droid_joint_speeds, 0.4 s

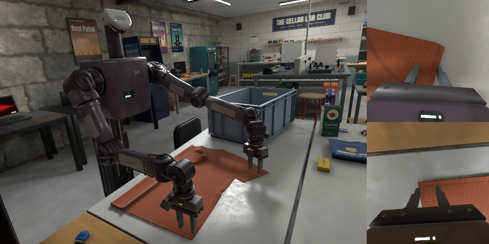R joints 22 0 2 73 0 -94 -94, 565 -239 33, 0 0 -100, -100 -3 0, 39. L joints 58 9 -19 18 -54 -64 -60, 649 238 31, 0 0 -100, 92 -39 0, 45. Torso joints 735. Base. Camera 927 -718 589, -56 78 -30, 82 56 -8

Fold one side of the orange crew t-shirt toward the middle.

[0.01, 0.00, 0.00, -0.09, 0.00, 0.08, 0.01, 0.64, -0.03, -0.04, 0.05, -0.06, 0.20, 0.00, -0.44, 0.62, 0.001, 0.000, 0.000, 0.000]
